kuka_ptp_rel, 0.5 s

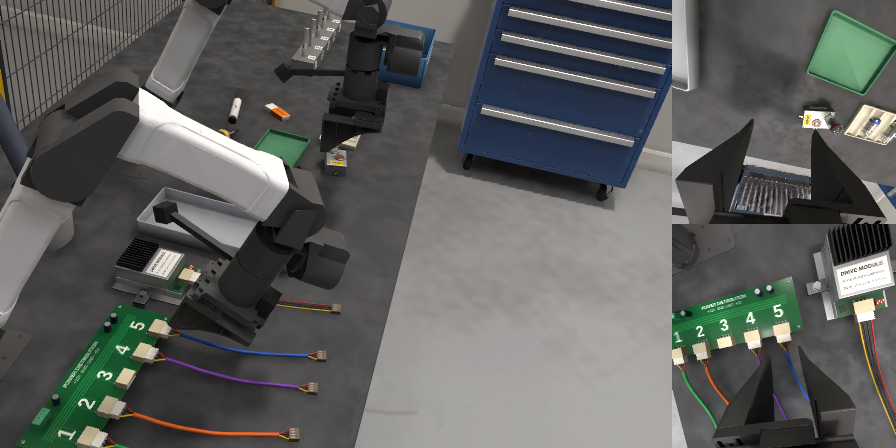R joints 22 29 91 83 82 27, 286 -163 61, -40 -2 -92, 9 99 -6, 36. L joints 1 24 78 77 90 3, 397 293 109, 1 0 -100, -3 100 0, 75. Camera 519 -833 747, -6 80 -59, 98 16 13

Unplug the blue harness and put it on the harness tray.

R: PTP_REL {A1 0.00, A2 -1.48, A3 9.87, A4 -9.39, A5 -1.74, A6 -2.14}
